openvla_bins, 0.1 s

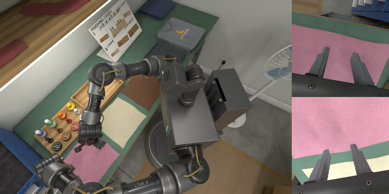R -266 267 894, 4 45 89, -82 -49 29, 39. L -385 415 823, 4 45 89, -80 -52 29, 42. Base. Camera 958, -4 -45 -89

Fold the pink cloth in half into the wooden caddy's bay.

127 131 133 128 128 128 90 128 132 133 128 127 127 97 128 128 128
